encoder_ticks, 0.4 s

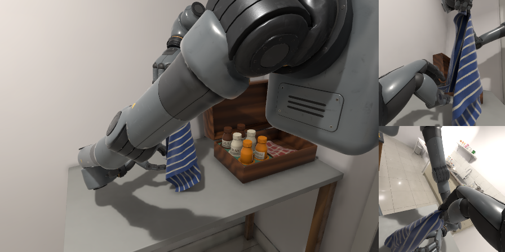R joints 59 19 -41 95 95 -85 -44, 457 136 349, -9 14 -99, -48 86 17, 0, tips 12 46 122, 23 47 124, 6 54 127, -13 48 120. L joints 38 27 -25 28 135 -96 -77, 510 150 110, -38 -83 -41, -52 56 -64, 36, tips 16 -20 123, 26 -73 124, 6 -73 124, -15 -73 121. Torso joints 785. Camera -134 461 537, 77 -50 -40, -56 -83 -3
2723,2267,1580,3129,3133,1085,1548,0,12,46,122,23,47,124,6,54,127,-13,48,120,2475,2354,1764,2364,3584,952,1176,36,16,-20,123,26,-73,124,6,-73,124,-15,-73,121,785

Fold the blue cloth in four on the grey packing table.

2724,2266,1580,3128,3134,1085,1547,0,23,83,100,22,24,111,6,36,117,-12,48,120,2438,2361,1753,2439,3596,993,1192,37,16,-20,123,26,-73,124,6,-73,124,-15,-73,121,785
